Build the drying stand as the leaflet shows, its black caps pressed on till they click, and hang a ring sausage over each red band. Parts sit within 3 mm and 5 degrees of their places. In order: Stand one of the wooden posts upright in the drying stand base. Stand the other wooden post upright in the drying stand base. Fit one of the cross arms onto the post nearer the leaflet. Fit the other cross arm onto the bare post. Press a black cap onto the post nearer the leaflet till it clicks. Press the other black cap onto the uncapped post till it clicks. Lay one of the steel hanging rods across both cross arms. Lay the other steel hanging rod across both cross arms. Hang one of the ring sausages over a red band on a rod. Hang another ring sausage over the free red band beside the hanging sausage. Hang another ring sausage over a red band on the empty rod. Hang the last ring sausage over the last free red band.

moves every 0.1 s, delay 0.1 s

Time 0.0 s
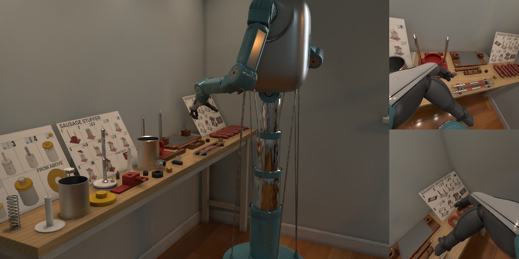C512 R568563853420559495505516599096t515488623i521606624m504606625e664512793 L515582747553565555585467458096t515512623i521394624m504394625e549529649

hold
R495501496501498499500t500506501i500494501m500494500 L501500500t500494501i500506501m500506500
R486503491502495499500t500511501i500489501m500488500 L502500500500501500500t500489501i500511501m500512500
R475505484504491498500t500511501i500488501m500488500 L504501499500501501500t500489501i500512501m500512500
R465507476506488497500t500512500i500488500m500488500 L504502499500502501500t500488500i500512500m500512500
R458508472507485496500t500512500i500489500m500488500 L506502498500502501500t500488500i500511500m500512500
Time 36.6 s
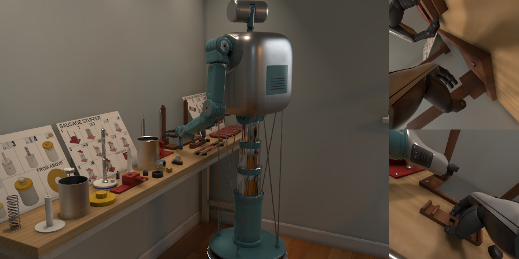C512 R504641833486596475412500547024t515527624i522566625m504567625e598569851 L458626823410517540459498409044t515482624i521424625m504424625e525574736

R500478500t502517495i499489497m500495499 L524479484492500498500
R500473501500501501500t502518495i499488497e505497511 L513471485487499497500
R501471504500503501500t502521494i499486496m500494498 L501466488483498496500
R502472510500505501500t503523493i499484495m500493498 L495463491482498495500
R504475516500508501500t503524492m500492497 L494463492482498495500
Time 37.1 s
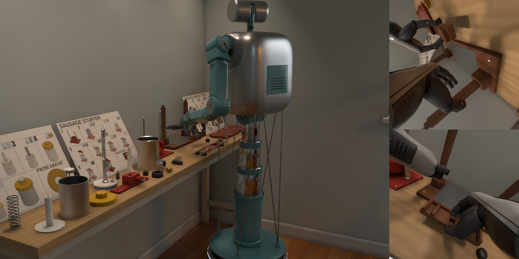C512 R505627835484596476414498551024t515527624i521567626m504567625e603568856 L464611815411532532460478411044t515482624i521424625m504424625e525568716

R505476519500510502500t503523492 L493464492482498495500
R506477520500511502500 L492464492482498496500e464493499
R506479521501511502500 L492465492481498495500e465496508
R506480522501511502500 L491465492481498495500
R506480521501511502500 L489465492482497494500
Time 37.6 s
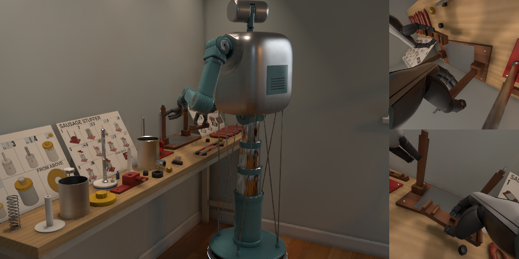C512 R508615846476595480425495566024t515528624i521567626m504567625e609568859 L461592810413548516460453421044t515482624i521424625m504424625e505564716

R505480521501511502500e506498505 L487467492482495493500
R503480520501510502500 L486470491484493492500
R501479521501510503500 L484473491486491491500
R500479520501511503500 L482479490489488490500
R498478518502511503500t501516495i500488496m500495498 L481486490492486489500
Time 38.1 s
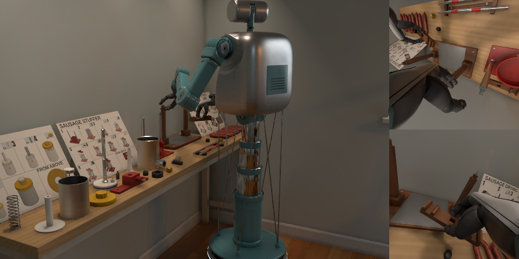C512 R509604857468594487440491580024t515528624i521567626m504567625e611567860 L454578804421561490461439431044t515482624i521424625m504424625e490562731

R495477518502510503500t501516496 L481494491495484489500e490499525
R493476517502510504500 L481499492498483489500e495500520
R491476516502510504500 L482504492500483490500e498500513
R488475515503510504500 L483508492502483491500e499501508
R486475513503509504500t503518495i499489497m500496499 L484511492503483492500e501502506
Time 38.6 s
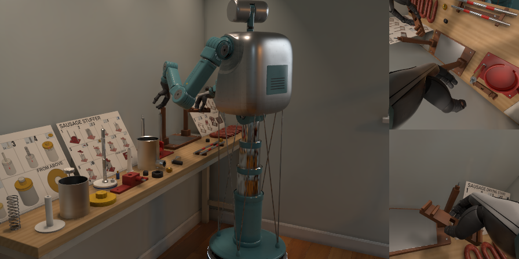C512 R505591867460592497457484589025t514526624i522566625m504567625e605567859 L445579798441574467471443423044t515482624i521424625m504424625e487562740

R484475512502509504500 L484513493504483492500
R484477512501510503500 L484514493505483493500
R486480511501510502500 L486515494505485494500
R492487506501506501500 L491510496504491496500
R497495502
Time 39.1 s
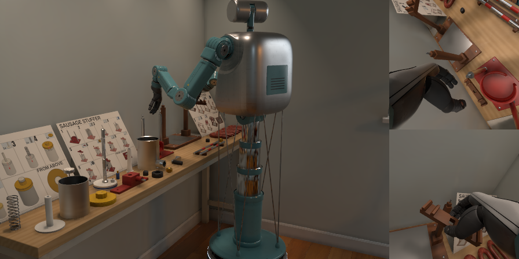C512 R497580872456590506472480594025t515527624i521566625m504567625e595565857 L438586794461583461487453413044t515482624i521424625m504424625e488563742

L500500500500499500500
L501500500
hold
R499499500500501500500 L499501499500499500500
R496493504500505501500e491496501 L494507497502493497500
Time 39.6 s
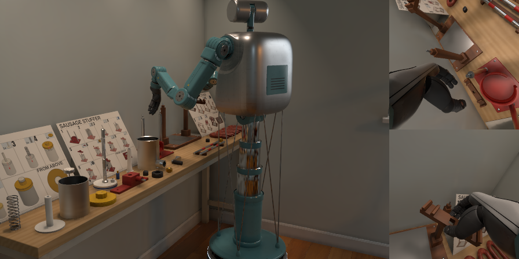C512 R497580873456590506472480594025t515527624i521566625m504567625e595565857 L438586794461583460488453413044t515482624i521424625m504424625e488563742

R491487508499509501500 L488514495505487494500
R489485509498511500500 L485518494506484494500
R490486508498511499500 L485519493506483494500
R492487508498511499500 L486518493506483494500
R493488507497511499500e479488502 L486517493506483494500
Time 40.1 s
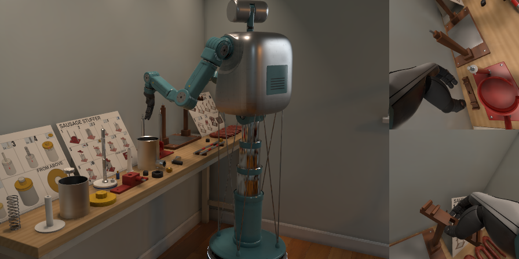C512 R493573877458590511490483598025t515527624i521566625m504567625e583561855 L432595791483590461509462408044t515482624i521424625m504424625e489564743

R493489507497510499500e480484508 L486518493506483495500
R493491507497510499500e481483509 L486518493505482495500
R494492507497511498500e482483508 L486517492505482496500
R495492506497511498500e482482508 L486517492505482497500
R495492506497510498500t502519494i499488496e483481507 L486517492505482498500
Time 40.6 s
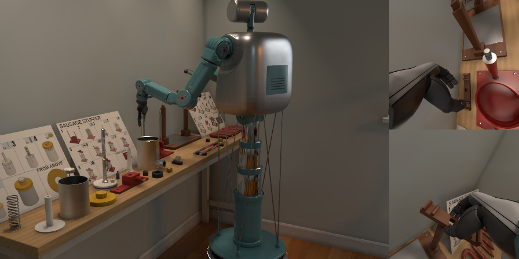C512 R490569881462592514508488599025t515527624i521566625m504567625e575554859 L426604788502594467533468411044t515482624i521424625m504424625e490564746

R495493506496510498500t502518495i499488497e484481506 L486517493505482499500
R495493506496510498500e484481505 L487515493504482500500
R495493506496510499500t502517495e485481505 L487514492504482502500
R495493507496510499500e485480504 L489512493503482505500
R496494506496510498500e485479503 L491511494502482507500
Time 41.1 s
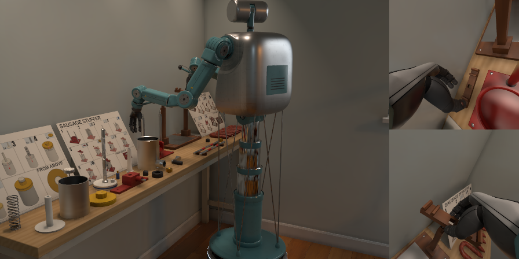C512 R487565884468594514528495596025t515527624i521567626m504567625e565542862 L419613784511597478563476426044t515482624i521424625m504424625e492565748

R496495506497511498500t502518495i500487496e485479502 L491509495501483508500
R495496506497511498500t502517495i500488496e486479500 L492508495501483509500
R495499506497509499500t502518495i500487496e487482498 L492508495501483509500
R496504505497508499500m500495498e491486497 L493512496501483508500
R498512503t502521494i499486496m501494498e496493498 L494521497500486507500e508503502
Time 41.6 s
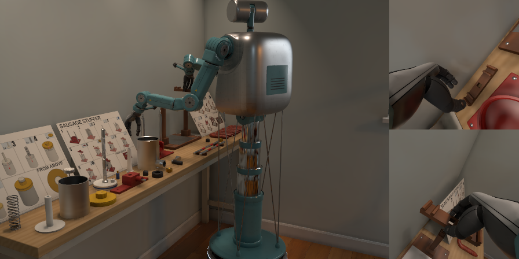C512 R485564887473595513544500590025t515527624i521566625m504567625e558532862 L414618781503598483586489450044t515482624i521424625m505424625e499569750

R499517502t502517495i499488496m500495498e500499501 L495528498500490505500e504501499
R500515500500500500500e502501503 L496528499500495503500m499498500e500500501
R500511500e501501502 L498524500500498501500
Ri500488497m500496499e501500501 L499514501m499497500
Lm500496500
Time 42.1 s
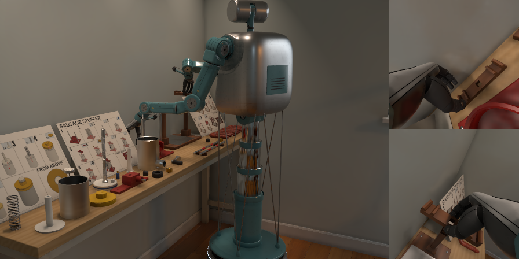C512 R485571887474596514546500589025t514527624i521566625m504567625e558532862 L413630780499599483591493459043t515483624i521424625m504426625e500569750

hold
Lm500496500
hold
Lm501496500
hold
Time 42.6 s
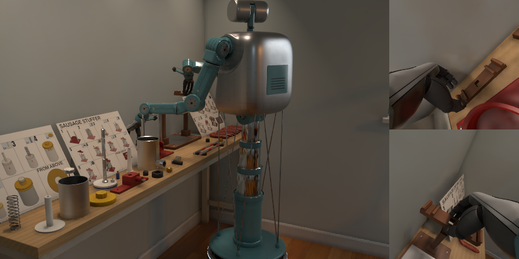C512 R485571887474596513546500589025t514527624i521567625m504567625e558532862 L413630780499599483591494459043t515483624i521424625m504425625e500569750

Lm501495500
hold
hold
R499506500500501499500 L499506502
R498512499500501498500e496497496 L500513502m501496501
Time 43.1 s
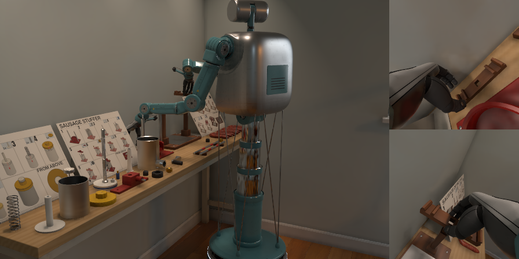C512 R485571887474596513546500589025t514527624i521567625m504567625e558532862 L413630780499599483591494460044t515483624i521424625m504424625e500569750

R498514499e496497498 L500521501499501498500
R499511501t502518495i499487496m501495498e497499500 L499524501
R500509501t502517495e498501500 L499520501
R500508500500500500500i500488496e499499500 L500514501m499499500
R500508500e498498501 L499507501
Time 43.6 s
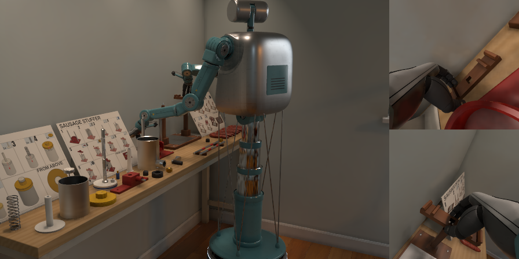C512 R485577887476596514546499589025t514527624i521566625m504567625e557531861 L414641781500598483591493459045t515483624i521424625m505422626e498568752

R499506500e499498501
R500504500 Lm500499499
Lm500499499
hold
hold
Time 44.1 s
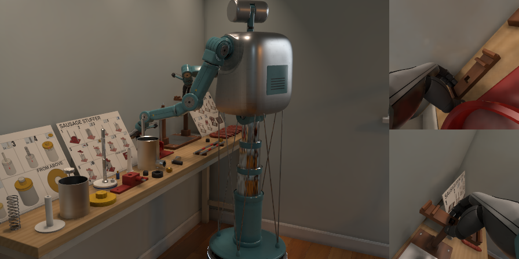C512 R485579887476596514546499589025t514527624i522566625m505567625e557531861 L414642781500598483591493459044t515483624i521424625m504424625e498568753

R500503500
R499506500
R499507500e498497500
R500505500e499497502
R500502501t502519495i499487497e499498501
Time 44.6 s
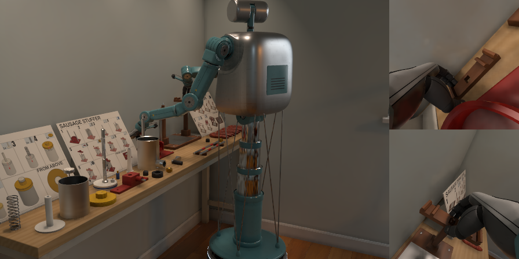C512 R485581887476596514546499589025t515527624i522566625m505567625e557530861 L414642781500598483591493459044t515483624i521424625m504424625e498568753

hold
Rt503521494i499486496m500494499
R500502500t503523492i499484494m500493498 Lm500498501
Rt502518495i499487496m500495499 Lt500498500i500502500m500501500
Rt501506499i500496499m500498499 Lt500492500i500508500m500508500
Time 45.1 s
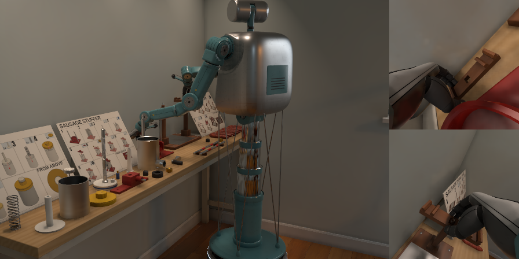C512 R485581887476596514546499589024t515527624i522566625m505567625e557530861 L413642781500598483591493459044t515482624i521424625m504423625e497568753

Rt500499500i500501500m500501500 Lt500488500i500511500m500512500
Rt500499500i500502500m500502500 L500501500t500498500i500502500m500502500
Rt500498500i500502500m500502500 Lt500494499i500503499m500502499
Rt500498500i500502500m500503500 Lt501486496i500508498m500503498
Rt500494500i500506500m500505500 Lt502476493i500516496m500509498
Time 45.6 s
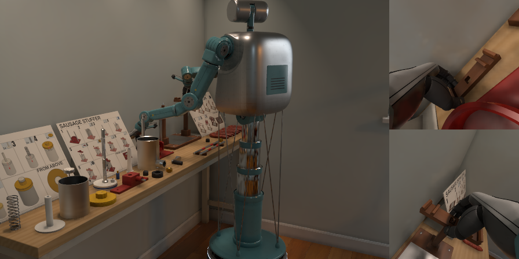C512 R485582887476596514546499589030t515524624i522569625m505570625e557530861 L413642781501598482591492459027t515473624i521432625m504431625e497567753

Lm500508498
Li499515496m500508498
Lt502479493
R500499500 L501498500t502478493
R502492499e501496506 L500489500
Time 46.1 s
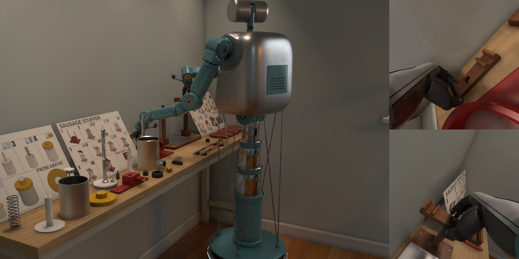C512 R485582887476596514546499589040t515519624i522575625m505574625e557530861 L413642781501598482591492459025t515472624i521433625m504432625e497567753

R504484498e503491513 L500477500
R508474499e505486520 L500461498502502500500
R511470502500498500500e509482527 L501450496503504499500
R515478515498493500500e519484536 L502445491506509498500
R518491529496488500500e530492540 L504445488508513498500
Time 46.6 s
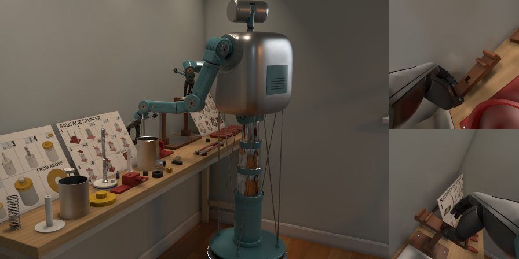C512 R489570889475596512542500591040t515519624i522575625m505574625e562524874 L414621779500599487588493453025t515472624i521432625m504432625e501569746

R519502536496485500500e537498538 L505444486510515498500
R519508534497484500500 L505444485511516497500
R519514525497484500500 L506444487510517497500
R519519515498485500500 L507444491509518498500
R519523506499485499500e531515512 L509444499506519498500
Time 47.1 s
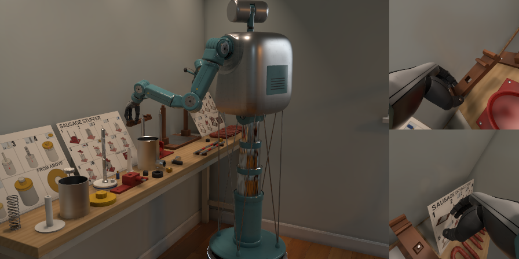C512 R499575903473596500515505599040t515519624i522575625m505574625e580525889 L417592773502600504570501428025t515472624i521432625m504432625e496565731

R520527498499484498500e530516509 L511445507504519499500
R520531491500484498500e528514507 L514447517501519500500
R521533485500485498500e526513505 L516451525498519501500
R520534481501486498500e522513502 L517457532496519502500
R519534479501486497500 L518463536495518503500e473481511
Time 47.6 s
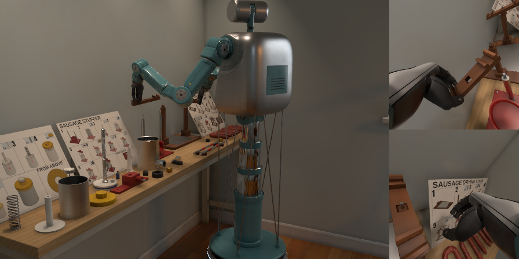C512 R510591897478597493488504599040t515519624i522575625m505574625e594533892 L425566783502600503541501409025t515472624i521432625m504432625e483557731

R519533477501485497500 L518471538495518504500e475479508
R518532475501485497500 L516479537496519504500e476478506
R517531473502485497500 L515487536497519503500e479481507
R516529472503485496500 L514492535498519503500
R514525471503486496500 L512497534499519503500
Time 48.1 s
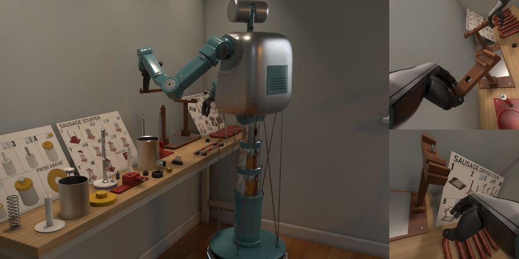C512 R519607885485599492464502593040t515519624i522575625m505574625e601538891 L433556801495600495512495401025t515472624i521432625m504432625e473549734

R512523470503486496500 L512501533500520503500
R510519468504486495500 L511505533501520503500
R508516468505486495500e492507492 L511507532501519503500
R507518467505486495500 L510509531500519503500
R506521469504487495500 L510511531500519503500t501479493i500516495
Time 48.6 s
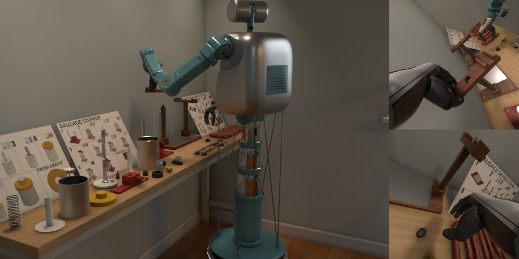C512 R525619867496600498439500579040t515519624i522575625m505574625e600544887 L439558820487599497473494404025t515472624i521432625m504432625e469545748

R504527479503491496500 L509517529501517503500
R502531490 L508522523501514502500
R501527496e496509490 L505524513500508501500
R501519499500499500500 L502522505500503501500
R500509500 L500514500
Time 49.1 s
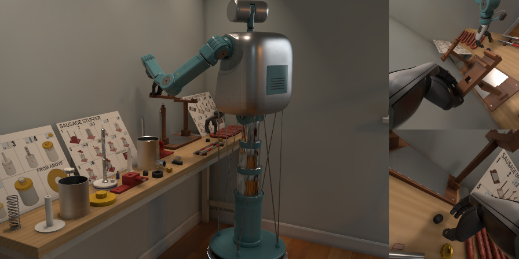C512 R526632861500600500432500573040t515519624i522575625m505574625e597550881 L442569830484599501454493412025t515472624i521433625m504432625e471547755

R500503500 L500505499
hold
hold
hold
hold
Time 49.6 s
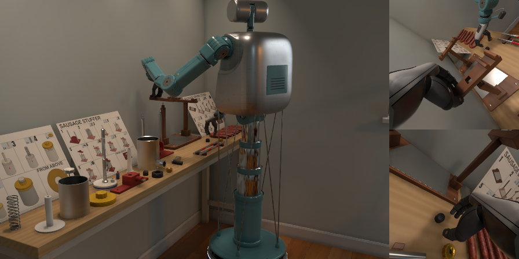C512 R526633861500600500432500573040t515519624i522575625m505574625e597550880 L442571830483599501454493412025t515472624i521433625m504432625e471547754

hold
L501502499501499498500
L503505499502499496500
L502504499502499497500
hold
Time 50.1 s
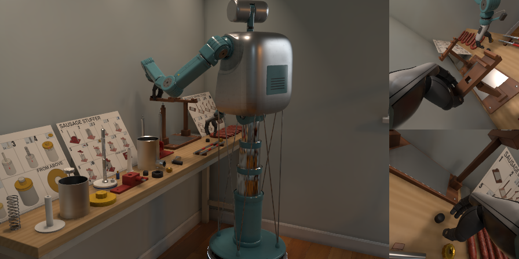C512 R526633861500600500432500573040t515519624i522575625m505574625e597550880 L443572829487599503455497411025t515472624i521433625m504432625e472548753

hold
hold
hold
hold
hold
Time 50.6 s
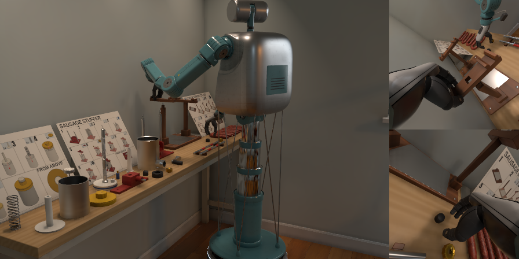C512 R526633861500600500432500573040t515519624i522575625m505574625e597550880 L443572829487599503455497411025t515472624i521433625m504432625e472549753

R494502499 L501502500
R487505497 L501505500500501499500
R484511496 L500509500
R487517497 L500511500
R492518499 L500510501
